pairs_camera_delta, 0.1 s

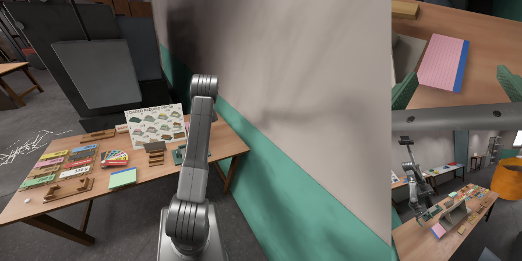R 25 -80 1059, -34 3 94, 83 -47 32, 110. Base. Camera 763, 0 -77 -64

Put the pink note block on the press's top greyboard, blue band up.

position x=-18 y=-1 z=+32 rotation rx=-5.8 ry=+4.1 rz=+4.7 grip=+1 | base forward=+0 left=+0 turn_left=+0.0
